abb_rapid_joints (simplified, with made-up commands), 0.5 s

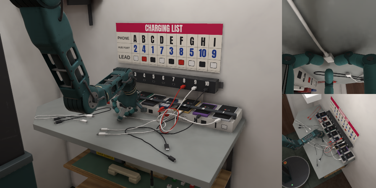R joints -10 15 84 0 -64 -131, 521 150 8, 1 50 -87, -86 44 25, 25, tips 0 -21 136, 18 10 136, -18 10 136. Torso joints 756. Base. Camera -311 -579 491, 76 56 -33, 58 -81 -3
MoveAbsJ [-9.8,14.6,84.4,0.3,-64.2,-130.6], v10, fine, tool0;
g_MoveTo 25.1;
Set_thumb [0.0,-21.0,136.3];
Set_index [18.0,10.4,135.9];
Set_middle [-18.0,10.4,135.8];
Set_torso [755.8];
Set_base [0.0,0.0,0.0];

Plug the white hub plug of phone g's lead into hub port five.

MoveAbsJ [-7.0,17.9,79.0,10.9,-63.9,-149.4], v100, fine, tool0;
g_MoveTo 25.7;
Set_thumb [0.0,-21.1,136.2];
Set_index [18.1,11.0,136.1];
Set_middle [-18.4,11.2,135.9];
